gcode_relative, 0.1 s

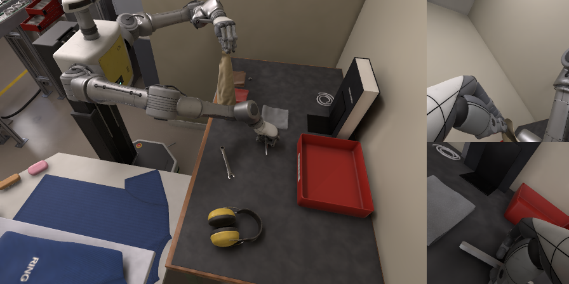R 849 -138 926, 0 3 -100, 100 -1 0, 8, tips 17 33 122, 18 69 124, 7 47 80, -11 44 71. L 631 -1 1288, 32 -64 -70, -39 58 -71, 0, tips 18 -45 135, 18 -56 136, 6 -48 132, -11 -51 132. Base. Camera 748 -877 1820, -12 61 -78, 98 19 -1

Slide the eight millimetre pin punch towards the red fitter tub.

T1 G91 G1 X-0.2 Y0.2 Z6.4 A0.2 B-0.3 C0.0 S8.2
T2 G91 G1 X0.0 Y0.0 Z0.0 A0.0 B0.0 C0.0 S0.2
